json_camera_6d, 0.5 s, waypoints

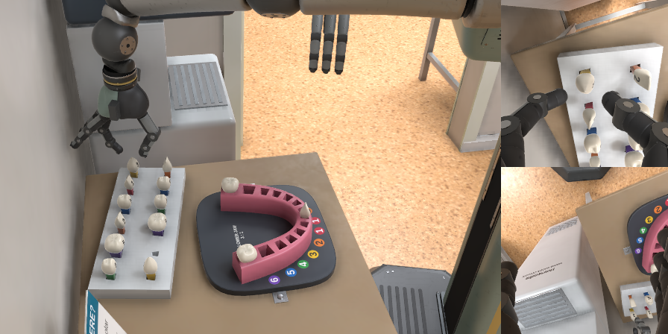R 145 -230 1111, -1 78 63, -12 62 -77, 126, tips 0 -75 145, 23 74 147, 0 74 147, -23 74 147. L -234 -37 1145, -2 77 63, 98 13 -13, 32, tips 0 26 145, 23 -103 129, 0 -24 146, -23 -102 129. Camera 790, 2 -78 -63
{"right": {"position": [0.145, -0.230, 1.111], "rotation": [0.992, 0.088, -0.088, -0.124, 0.624, -0.771], "gripper": 0.126, "thumb": [0.000, -0.075, 0.145], "index": [0.023, 0.074, 0.147], "middle": [0.000, 0.074, 0.147], "ring": [-0.023, 0.074, 0.147]}, "left": {"position": [-0.234, -0.037, 1.145], "rotation": [0.180, -0.620, 0.764, 0.984, 0.127, -0.128], "gripper": 0.032, "thumb": [0.000, 0.026, 0.145], "index": [0.023, -0.103, 0.129], "middle": [0.000, -0.024, 0.146], "ring": [-0.023, -0.102, 0.129]}}

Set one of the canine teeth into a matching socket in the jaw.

{"right": {"position": [0.145, -0.230, 1.111], "rotation": [0.992, 0.088, -0.088, -0.124, 0.625, -0.771], "gripper": 0.126, "thumb": [0.000, -0.075, 0.145], "index": [0.023, 0.074, 0.147], "middle": [0.000, 0.074, 0.147], "ring": [-0.023, 0.074, 0.147]}, "left": {"position": [-0.235, -0.010, 1.166], "rotation": [0.194, -0.619, 0.761, 0.981, 0.135, -0.140], "gripper": 0.033, "thumb": [0.000, 0.026, 0.145], "index": [0.023, -0.103, 0.130], "middle": [0.000, -0.024, 0.146], "ring": [-0.023, -0.102, 0.130]}}
